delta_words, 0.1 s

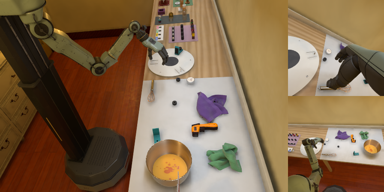R -29 896 1252, 1 100 1, 89 0 -45, 85, tips 20 4 149, 27 108 150, 5 108 150, -16 109 145. Base. Camera 1074, -10 70 71, 99 14 0

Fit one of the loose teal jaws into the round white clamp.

R left 7 down 6 near 64 tipnear 1 cw 8 close 18t500511500i500490500m500490500r500489500 B500500500
